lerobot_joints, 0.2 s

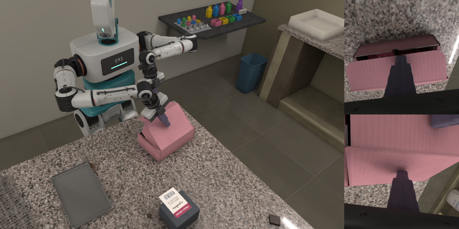R joints 102 28 -92 87 106 -69 56, 535 -16 147, 14 42 -90, -6 91 42, 0. L joints 106 18 -85 108 91 -95 90, 421 20 159, 28 0 -96, 0 100 0, 0. Torso joints 331. Base. Camera 1174 -690 1044, -50 55 -67, 70 71 6
{"right_j1.pos": 101.6, "right_j2.pos": 28.3, "right_j3.pos": -91.7, "right_j4.pos": 86.6, "right_j5.pos": 106.4, "right_j6.pos": -68.8, "right_j7.pos": 56.1, "right_grip.pos": 0, "left_j1.pos": 106.1, "left_j2.pos": 18.0, "left_j3.pos": -85.4, "left_j4.pos": 108.4, "left_j5.pos": 91.4, "left_j6.pos": -94.5, "left_j7.pos": 90.1, "left_grip.pos": 0, "t1.pos": 331.0, "forward.pos": 0.0, "left.pos": 0.0, "turn_left.pos": 0.0}

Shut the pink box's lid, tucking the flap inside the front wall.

{"right_j1.pos": 101.3, "right_j2.pos": 28.5, "right_j3.pos": -91.9, "right_j4.pos": 87.0, "right_j5.pos": 106.2, "right_j6.pos": -68.7, "right_j7.pos": 56.3, "right_grip.pos": 0, "left_j1.pos": 104.3, "left_j2.pos": 18.1, "left_j3.pos": -86.8, "left_j4.pos": 108.3, "left_j5.pos": 89.2, "left_j6.pos": -93.2, "left_j7.pos": 89.7, "left_grip.pos": 0, "t1.pos": 331.0, "forward.pos": -0.1, "left.pos": 0.0, "turn_left.pos": 0.0}
